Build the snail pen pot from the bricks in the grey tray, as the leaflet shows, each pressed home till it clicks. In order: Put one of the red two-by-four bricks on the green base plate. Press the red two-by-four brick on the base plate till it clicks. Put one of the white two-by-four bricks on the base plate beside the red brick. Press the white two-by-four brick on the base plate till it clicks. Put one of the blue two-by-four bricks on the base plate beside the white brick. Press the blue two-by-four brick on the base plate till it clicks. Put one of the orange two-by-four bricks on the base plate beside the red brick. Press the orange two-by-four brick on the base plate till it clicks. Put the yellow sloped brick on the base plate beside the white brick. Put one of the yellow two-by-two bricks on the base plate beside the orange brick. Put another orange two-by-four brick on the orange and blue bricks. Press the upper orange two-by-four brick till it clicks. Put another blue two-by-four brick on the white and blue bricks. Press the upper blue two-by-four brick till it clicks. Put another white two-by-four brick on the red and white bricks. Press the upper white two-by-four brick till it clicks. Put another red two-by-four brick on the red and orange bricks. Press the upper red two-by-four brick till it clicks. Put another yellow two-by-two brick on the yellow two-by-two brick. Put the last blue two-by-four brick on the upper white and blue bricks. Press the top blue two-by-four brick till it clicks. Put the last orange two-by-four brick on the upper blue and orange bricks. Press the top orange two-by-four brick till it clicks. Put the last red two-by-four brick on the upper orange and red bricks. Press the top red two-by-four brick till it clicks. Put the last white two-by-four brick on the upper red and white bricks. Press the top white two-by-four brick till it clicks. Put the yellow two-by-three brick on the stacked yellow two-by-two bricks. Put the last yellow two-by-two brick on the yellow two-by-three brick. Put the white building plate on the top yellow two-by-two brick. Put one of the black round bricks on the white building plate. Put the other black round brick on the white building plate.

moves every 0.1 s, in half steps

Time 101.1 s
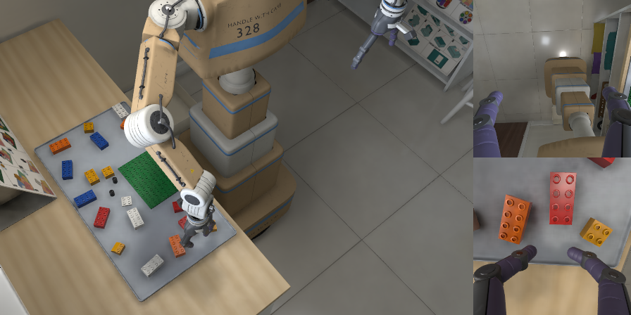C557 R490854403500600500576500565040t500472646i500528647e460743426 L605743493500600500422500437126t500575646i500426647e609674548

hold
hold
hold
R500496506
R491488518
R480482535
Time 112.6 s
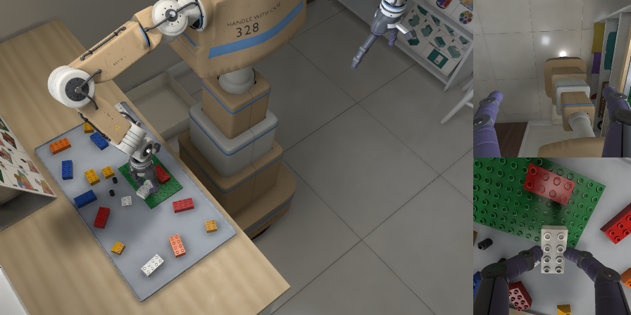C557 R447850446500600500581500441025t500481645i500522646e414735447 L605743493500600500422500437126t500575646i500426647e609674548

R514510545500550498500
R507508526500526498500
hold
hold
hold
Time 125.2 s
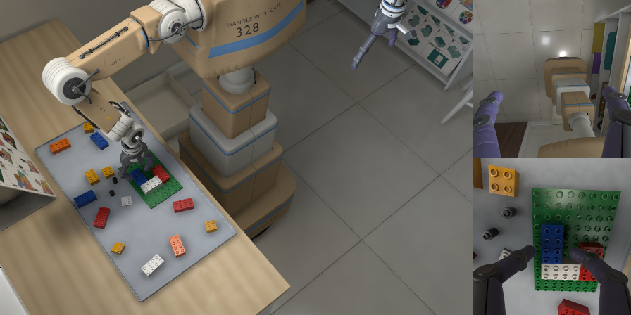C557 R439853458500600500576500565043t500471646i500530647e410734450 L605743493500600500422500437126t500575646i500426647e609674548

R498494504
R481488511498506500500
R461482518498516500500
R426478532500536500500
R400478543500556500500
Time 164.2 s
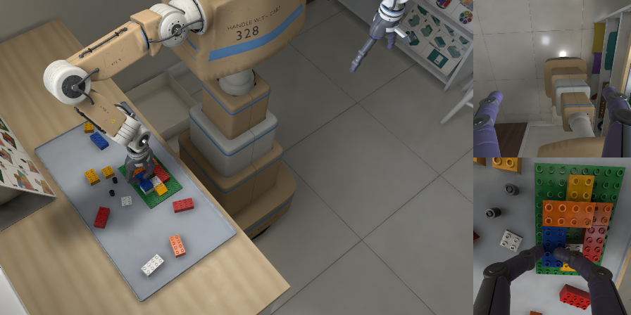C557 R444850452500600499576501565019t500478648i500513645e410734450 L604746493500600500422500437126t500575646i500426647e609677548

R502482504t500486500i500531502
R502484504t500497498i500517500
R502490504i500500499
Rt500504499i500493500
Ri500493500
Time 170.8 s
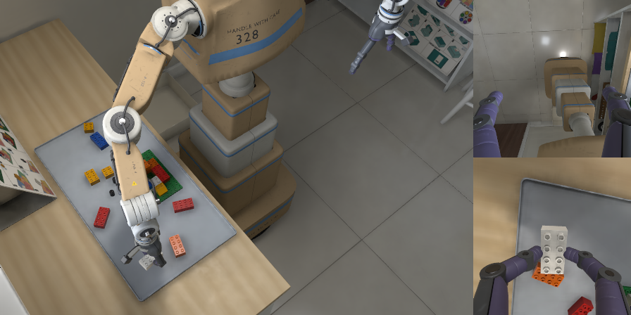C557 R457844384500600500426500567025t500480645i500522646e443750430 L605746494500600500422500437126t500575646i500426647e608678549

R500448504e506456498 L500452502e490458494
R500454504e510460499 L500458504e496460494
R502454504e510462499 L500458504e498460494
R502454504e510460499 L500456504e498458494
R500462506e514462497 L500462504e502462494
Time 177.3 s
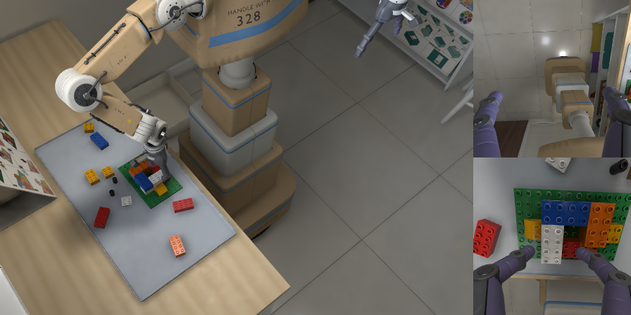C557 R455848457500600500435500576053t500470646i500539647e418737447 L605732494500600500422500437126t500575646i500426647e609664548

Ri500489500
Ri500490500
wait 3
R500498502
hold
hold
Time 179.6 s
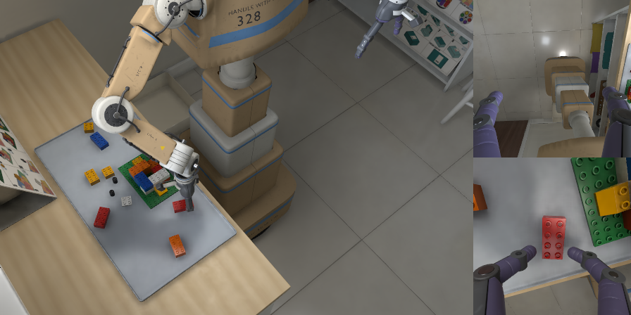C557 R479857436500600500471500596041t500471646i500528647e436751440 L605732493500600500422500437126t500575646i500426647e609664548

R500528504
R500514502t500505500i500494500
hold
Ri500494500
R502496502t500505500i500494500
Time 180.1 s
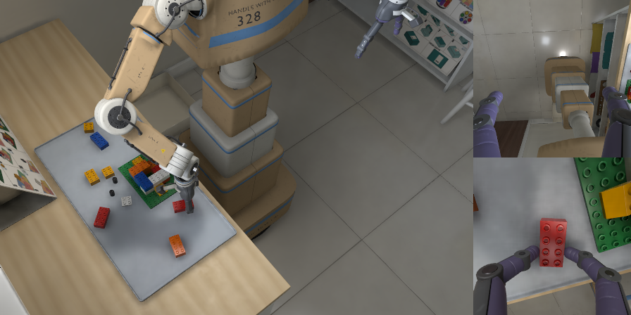C557 R479860436500600500471500596031t500476646i500523647e437753441 L605732493500600500422500437126t500575646i500426647e609664548

R502492502i500494499
R502476502t500505498i500491497
R496456506500502500500t500516494i500474489
R483446523500516500500t500527487i500460478
R466444544500532500500t500531485i500457474
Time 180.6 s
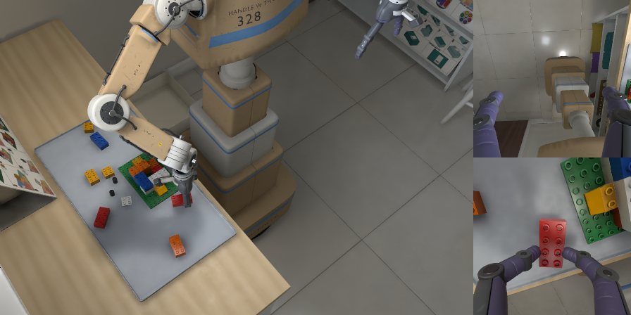C557 R477851439500600499478501598025t500478645i500520646e434749440 L605732493500600500422500437126t500575646i500426647e609664548

R451452564500558500500i500457474
R442462573502580500500
R438476579502592500500t500530485
R440488575502592500500
R440496575502588500500
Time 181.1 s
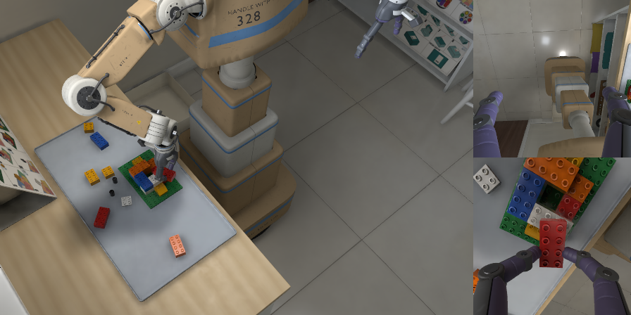C557 R463845455500600499541501591025t500479645i500520646e420740446 L605732493500600500422500437126t500575646i500426647e609664548

R442500575500580500500
R453504562500558500500
R468506542500534498500
R485504519
R494500508500504500500
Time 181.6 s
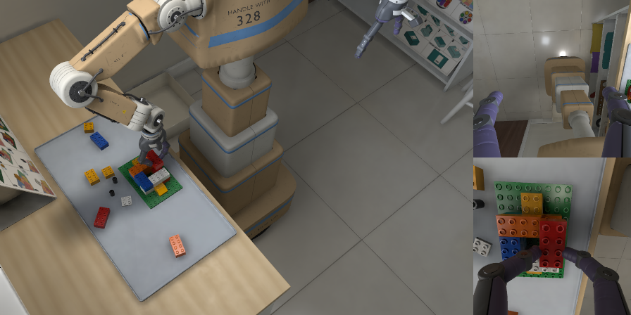C557 R452846467500600500576500565025t500479645i500520646e414736450 L605732493500600500422500437126t500575646i500426647e609664548

R500498502500500500500
hold
hold
R500512504
R502526504500498500500
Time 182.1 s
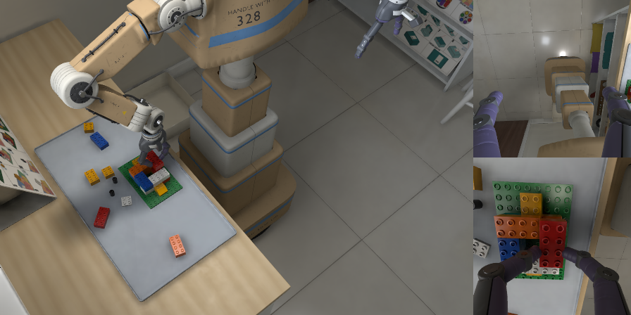C557 R452848468500600500576500565025t500479645i500520646e414737450 L605732493500600500422500437126t500575646i500426647e609664548

R500526500
R500520496
R500516498
R500514502
R500512502e508510496
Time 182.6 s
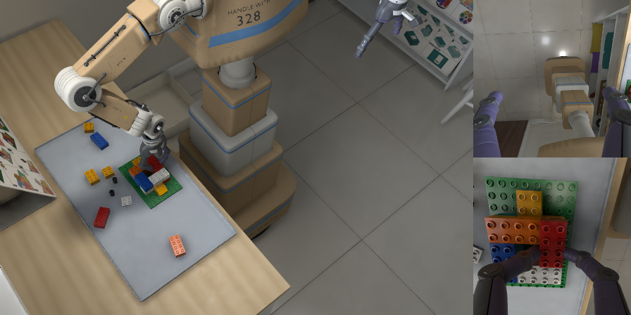C557 R452853467500600500576500565025t500479645i500520646e415741451 L605732493500600500422500437126t500575646i500426647e609664548

R500512502t500523490i500465482
R500508502t500508498i500487496
R500504502t500499500i500501500
Rt500497500i500503500
R500500502t500497500
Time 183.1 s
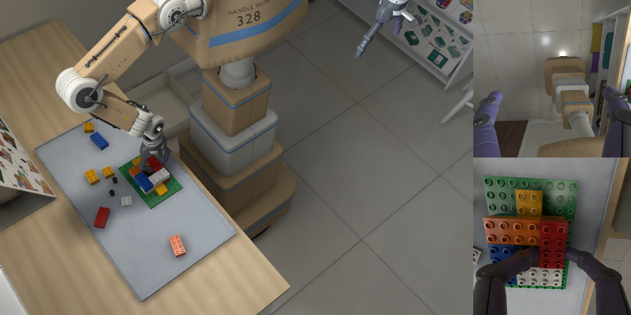C557 R452854467500600500576500565030t500476645i500523646e416742450 L604732493500600500422500437126t500575646i500426647e608664548

R500490504i500501500
R500478504
R502472502t500501500
R500472504t500504501i500495500
R492478510t500510501i500489500
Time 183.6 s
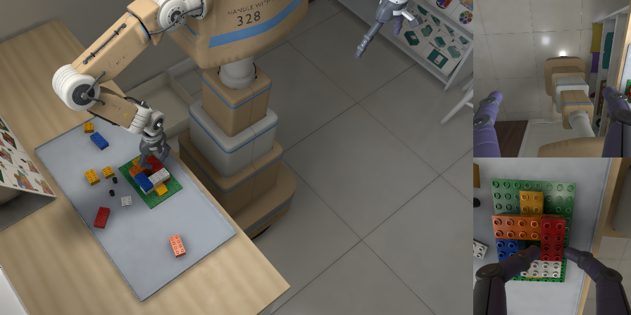C557 R452849467500600500576500565028t500477645i500522646e415739450 L605732493500600500422500437126t500575646i500426647e609664548

R487484515500502500500t500510501
R491492514t500503499i500495498
R498498508t500513495i500480492
Rt500505498i500493498
R500502502t500514495i500482493
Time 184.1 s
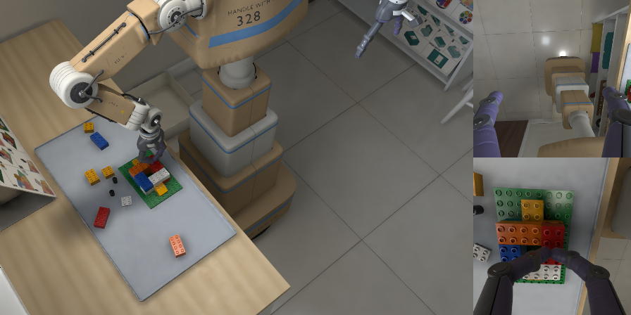C557 R451848469500600500576500564000t500491643i500505643e414737450 L605732493500600500422500437126t500575646i500426647e609664548

R500508502t500496503i500508504
R500514502t500500501i500499501
R500520502t500495503i500508504
R502526504
R504524504t500494504i500507503
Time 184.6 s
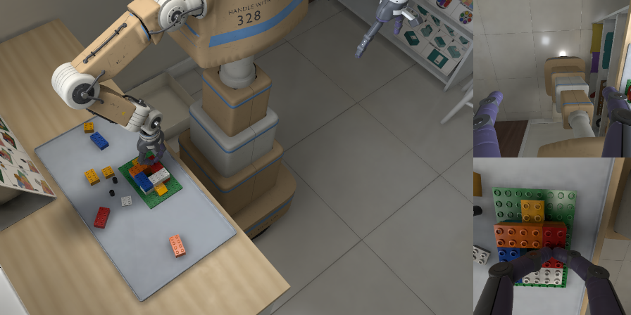C557 R450851468499600499577501564000t500492643i500507644e414739451 L605732494500600500422500437126t500575646i500426647e609664548

R504520504t500488505i500512503
R504508504t500486505i500514503
R504496504t500482505i500519503
R502488502t500470504i500530503
R500484502t500482501i500527502
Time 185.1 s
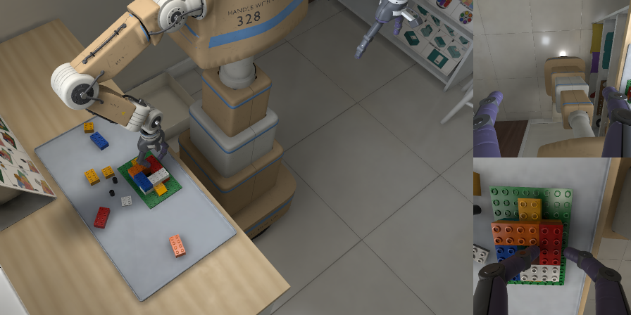C557 R451849469500600500576500564041t500470647i500528647e414738450 L604732493500600500422500437126t500575646i500426647e608664548

R500486502t500488500i500508500
Rt500503499i500497500
Rt500506499i500493500
Rt500506499
R496496504
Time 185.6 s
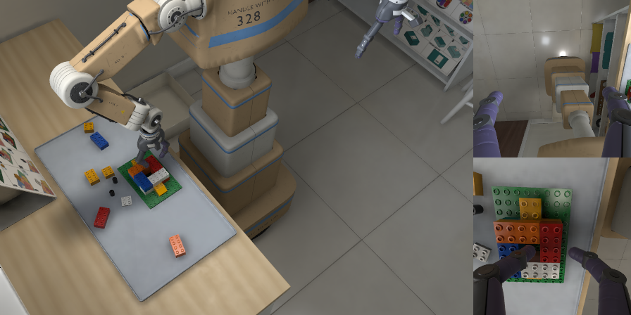C557 R451848469500600500576500564042t500470646i500529647e414737450 L605732493500600500422500437126t500575646i500426647e609664548

R483492513
R469488524500504500500i500499500
R442490543500510500500
R417494560500518500500
R398498569498524500500
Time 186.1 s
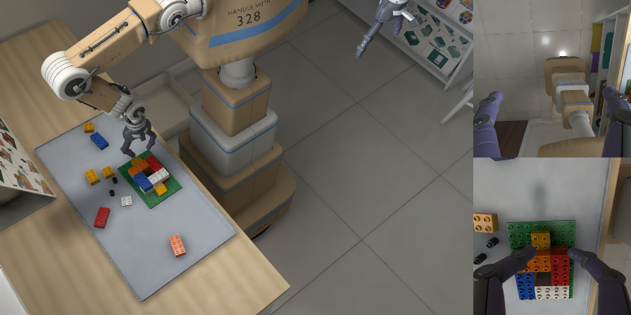C557 R437847478499600500582500557041t500471646i500528647e410732453 L605732493500600500422500437126t500575646i500426647e609664548

R390500573498528500500
R392500571498530498500
R392502573498530498500
R392506575498530500500
R394510575500530500500
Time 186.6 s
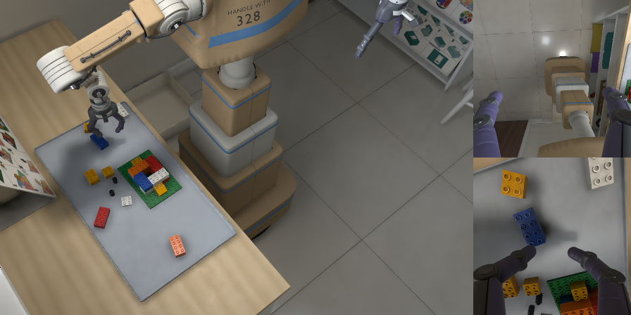C557 R408848496500600500594500533041t500471646i500528647e406735460 L605732493500600500422500437126t500575646i500426647e609664548

R398516571500528500500
R407520565498522500500
R431522549498514502500
R456520532500508502500e500534534
R481512515500504502500
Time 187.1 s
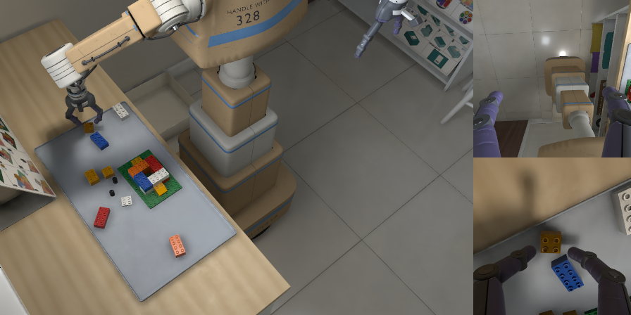C557 R390854508501600500598499519041t500471646i500528647e403745472 L604732494500600500422500437126t500575646i500426647e609664548

hold
hold
R500498502
R500502502
R500516500
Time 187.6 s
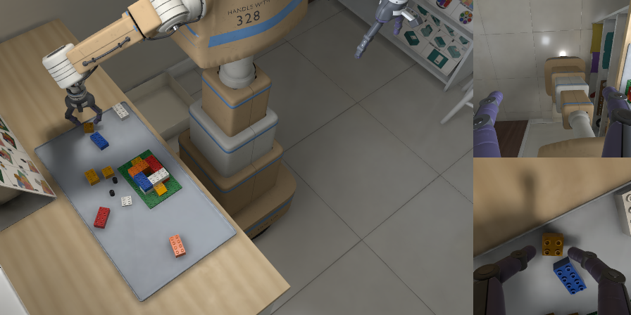C557 R389855509500600500598500519041t500471646i500528647e403746473 L605732493500600500422500437126t500575646i500426647e609664548

R502530498
R502528498
R502516502t500505500i500494499
hold
R500498502t500505500i500494500
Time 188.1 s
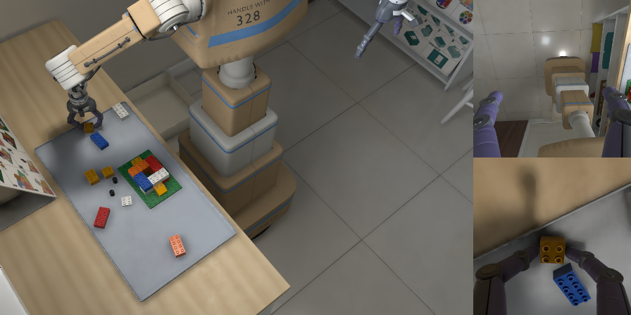C557 R389860508500600500598500519032t500475646i500524646e404749475 L605732493500600500422500437126t500575646i500426647e609664548

R500496502t500505500i500495500
R500494502t500505500i500495500
R500476502t500505499i500492498
R504456498t500516493i500475489
R527446481500494500500t500527487i500460478
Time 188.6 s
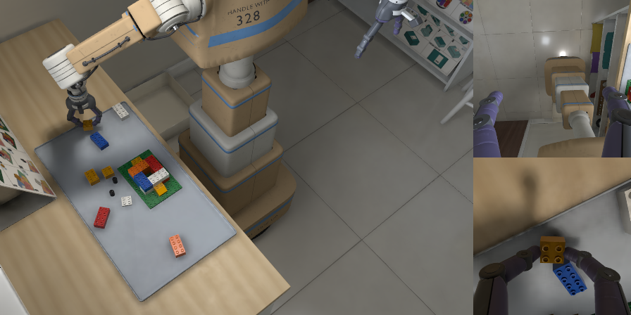C557 R390854507500600500598500519026t500479646i500521646e404746473 L605732493500600500422500437126t500575646i500426647e609664548

R556446459500486500500t500530484i500457473
R587458434500474500500t500530485i500456474
R606472421500466498500
R614482414500458498500
R614486414500456498500
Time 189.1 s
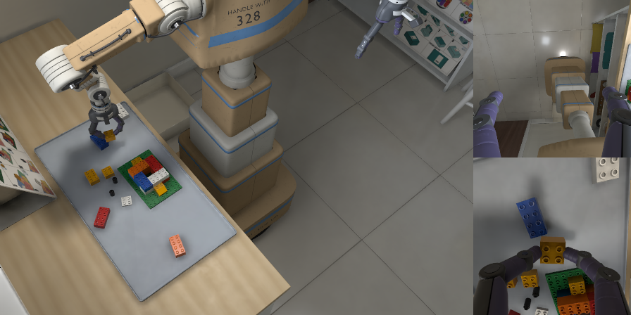C557 R414846489499600500589501545025t500480645i500521646e406732458 L605733493500600500422500437126t500575646i500426647e609664548

R612488418500460498500
R606490421500464498500
R579498440500476500500
R554504459500486500500
R527504481500494500500
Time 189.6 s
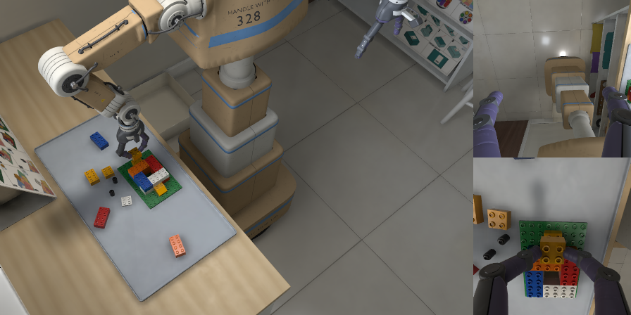C557 R436846473500600499576500565025t500480645i500521646e409728453 L605732493500600500422500437126t500575646i500426647e609664548

hold
hold
hold
hold
hold
R498514504
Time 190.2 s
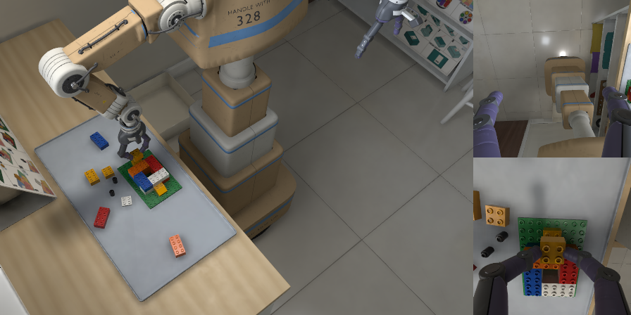C557 R436847473500600500576500565025t500480645i500521646e410729452 L605732493500600500422500437126t500575646i500426647e609664548

R498528504
R500528502
R502520498
R502516498
R502514500
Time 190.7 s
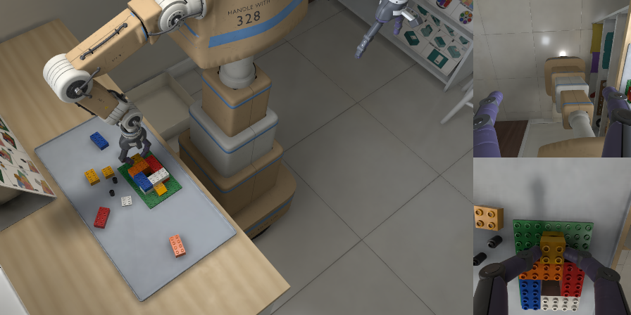C557 R436853472500600500576500565025t500480645i500521646e411735453 L605732493500600500422500437126t500575646i500426647e609664548

R500514502
R500516502
hold
hold
R500504502
R500498502
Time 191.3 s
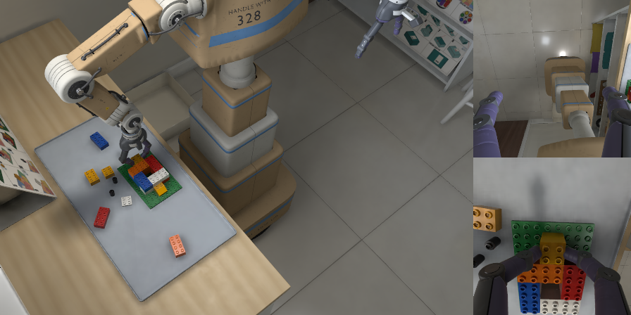C557 R436854472500600500576500565025t500480645i500521645e411736453 L605732493500600500422500437126t500575646i500426647e608664548

hold
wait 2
R500498502t500523490i500466483
Rt500508497i500487496
Rt500499500i500501500
Rt500497500i500503500
